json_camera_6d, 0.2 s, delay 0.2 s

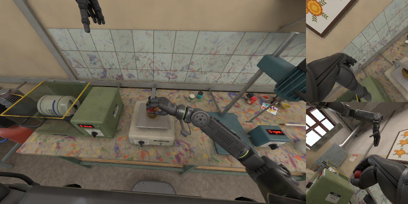R -12 36 456, -79 21 58, -53 -72 -46, 15, tips 13 28 104, 18 53 105, 4 57 105, -11 53 102, -23 52 92. L -176 -236 309, 0 67 75, -6 75 -66, 81, tips 13 10 103, 18 -89 104, 3 -90 105, -11 -90 102, -24 -88 86. Camera 690, 0 -66 -75
{"right": {"position": [-0.012, 0.036, 0.456], "rotation": [-0.317, 0.666, -0.675, -0.526, -0.716, -0.460], "gripper": 0.015, "thumb": [0.013, 0.028, 0.104], "index": [0.018, 0.053, 0.105], "middle": [0.004, 0.057, 0.105], "ring": [-0.011, 0.053, 0.102], "little": [-0.023, 0.052, 0.092]}, "left": {"position": [-0.176, -0.236, 0.309], "rotation": [0.998, 0.043, -0.040, -0.058, 0.745, -0.664], "gripper": 0.081, "thumb": [0.013, 0.010, 0.103], "index": [0.018, -0.089, 0.104], "middle": [0.003, -0.090, 0.105], "ring": [-0.011, -0.090, 0.102], "little": [-0.024, -0.088, 0.086]}}

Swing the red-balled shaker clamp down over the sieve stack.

{"right": {"position": [-0.012, 0.079, 0.492], "rotation": [-0.309, 0.697, -0.647, -0.479, -0.702, -0.527], "gripper": 0.016, "thumb": [0.013, 0.026, 0.104], "index": [0.017, 0.054, 0.105], "middle": [0.004, 0.056, 0.105], "ring": [-0.011, 0.052, 0.102], "little": [-0.023, 0.052, 0.092]}, "left": {"position": [-0.175, -0.236, 0.309], "rotation": [0.998, 0.044, -0.038, -0.058, 0.746, -0.663], "gripper": 0.081, "thumb": [0.013, 0.010, 0.103], "index": [0.018, -0.089, 0.104], "middle": [0.003, -0.090, 0.105], "ring": [-0.011, -0.090, 0.102], "little": [-0.024, -0.088, 0.086]}}
